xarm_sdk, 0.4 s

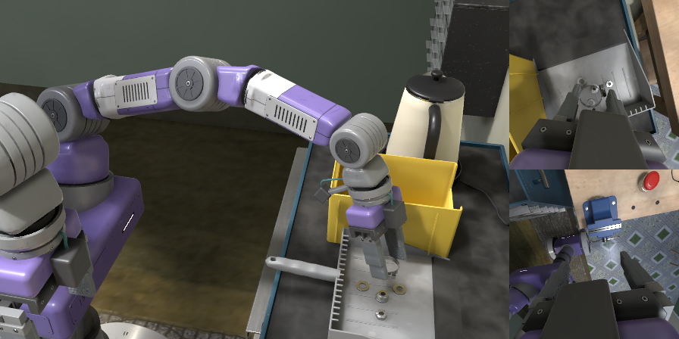R 325 -401 298, 0 0 -100, 0 -100 0, 94. L 680 -24 87, 33 -18 -93, -48 -88 0, 49. Camera 613 -734 779, -18 79 -59, 98 21 -1
right.set_servo_cartesian([324.6, -400.6, 297.9, -180.0, 0.0, 0.0])
right.set_gripper_position(850)
left.set_servo_cartesian([680.1, -23.8, 87.2, 179.7, -21.8, -28.3])
left.set_gripper_position(447)

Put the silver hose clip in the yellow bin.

right.set_servo_cartesian([324.4, -400.3, 298.0, -180.0, 0.0, 0.0])
left.set_servo_cartesian([681.6, 33.3, 148.4, 180.5, -24.4, -24.3])
left.set_gripper_position(421)
